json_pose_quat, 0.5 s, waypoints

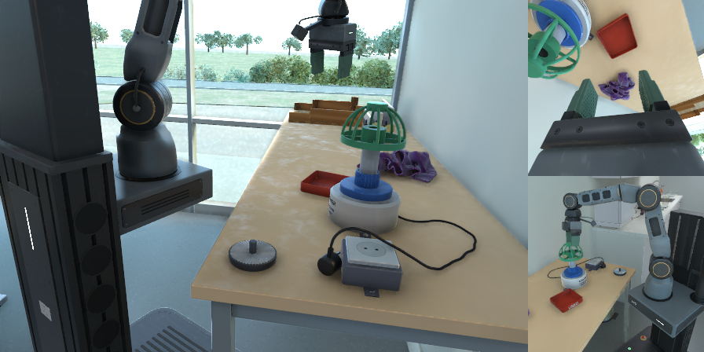R 353 -325 332, 16 3 -99, 12 99 5, 64. Base. Camera -480 -734 382, 77 55 -33, 59 -81 4
{"arm": {"position": [0.353, -0.325, 0.332], "rotation": [0.080, 0.063, 0.995, 0.019], "gripper": 0.064}, "base": [0.000, 0.000, 0.000]}

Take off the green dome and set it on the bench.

{"arm": {"position": [0.314, -0.464, 0.311], "rotation": [0.001, 0.277, 0.961, 0.001]}}
